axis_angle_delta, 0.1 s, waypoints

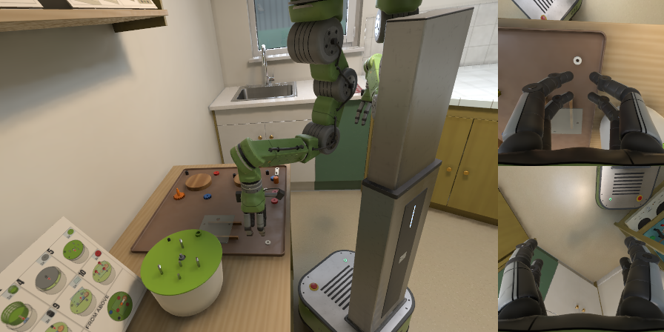R 250 -385 138, 0 0 -100, 0 100 0, 126, tips 18 -74 147, 18 74 147, -18 74 147, -18 -74 147. L 66 468 79, 0 0 -100, -73 68 0, 23, tips 18 20 147, 18 -19 147, -18 -19 147, -18 19 147. Base. Camera -460 796 647, 74 -46 -49, -58 -81 -12

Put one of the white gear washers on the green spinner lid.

right position: 0.0 0.1 0.0; index: 0.0 0.0 0.0; middle: 0.0 0.0 0.0; ring: 0.0 0.0 0.0
left position: 0.1 -1.1 -2.2; rotation: -0.10 0.02 -0.99 1.1; thumb: 0.0 0.0 0.0; index: 0.0 0.0 0.0; middle: 0.0 0.0 0.0; ring: 0.0 0.0 0.0
base: 0.0 0.0 0.0
